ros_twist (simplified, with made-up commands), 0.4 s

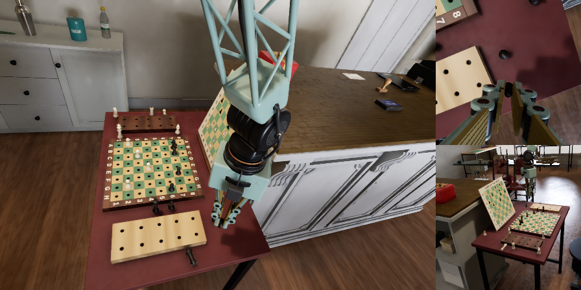R 280 -596 117, -1 -1 -100, -49 -87 1, 11. Base. Camera 3 -395 662, 69 -32 -65, -27 -94 19

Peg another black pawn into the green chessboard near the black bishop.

twist: {linear: {x: 0.221, y: 0.085, z: 0.017}, angular: {x: 0.00, y: 0.00, z: 0.00}}
gripper: {position: 0.008}
cmd_vel: {linear: {x: 0.000, y: 0.000}, angular: {z: 0.000}}
